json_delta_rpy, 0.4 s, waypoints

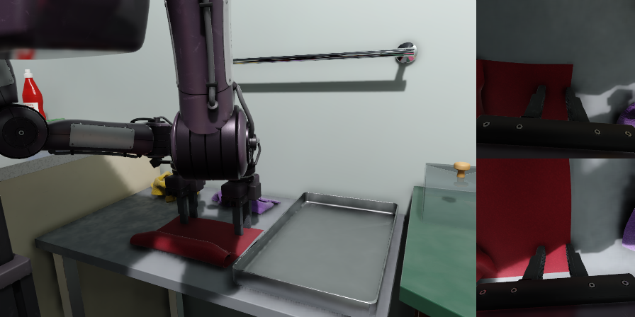R 449 -77 733, 0 0 -100, 100 -3 0, 31. L 454 83 733, 0 0 -100, 100 -4 0, 31. Base. Camera -257 -432 1104, 86 44 -25, 44 -90 -4

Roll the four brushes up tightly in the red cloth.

{"right": {"position": {"x": 0.3, "y": -0.1, "z": -2.2}, "rotation": {"roll": 0.0, "pitch": 0.1, "yaw": -0.2}, "grip": 0.26}, "left": {"position": {"x": -0.5, "y": 0.5, "z": -2.6}, "rotation": {"roll": -0.1, "pitch": 0.3, "yaw": 0.0}, "grip": 0.25}, "base": {"forward": 0.2, "left": 0.1, "turn_left": 0.0}}
